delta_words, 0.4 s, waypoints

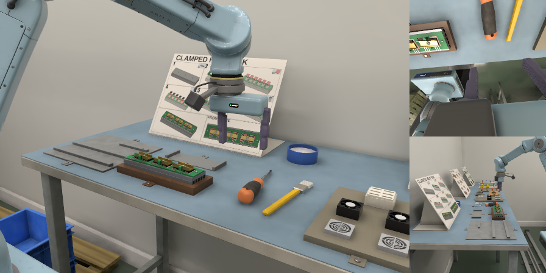R 44 197 668, 1 100 0, 89 -1 -46, 72. Base. Camera 335, 0 28 96, 100 -2 0

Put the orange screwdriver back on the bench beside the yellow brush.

done
